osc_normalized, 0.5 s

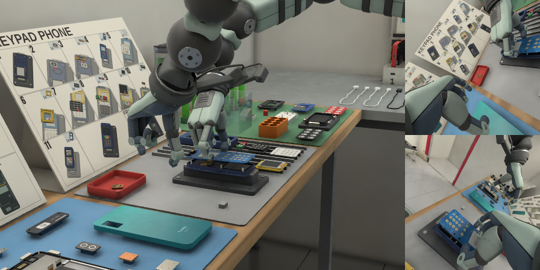R 457 63 46, -21 1 -98, -1 100 1, 25, tips 13 14 91, 13 67 91, 5 37 57, -8 35 50. L 475 237 96, 1 0 -100, -94 34 -1, 40, tips 12 -3 98, 13 -75 99, 5 -36 62, -8 -34 55. Base. Camera 62 909 354, 43 -86 -28, -90 -44 -2

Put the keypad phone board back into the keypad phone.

[0.002, -0.014, -0.025, 0.001, -0.034, -0.014, 0.74, 0.002, 0.008, -0.002, 0.004, -0.008, -0.001, 0.000, -0.002, -0.019, 0.000, 0.007, -0.015, 0.002, -0.001, 0.001, 0.000, 0.000, 0.000, 0.02, 0.000, 0.000, 0.000, 0.000, 0.000, 0.000, 0.000, 0.000, 0.000, 0.000, 0.000, 0.000, 0.000, 0.000, 0.000]
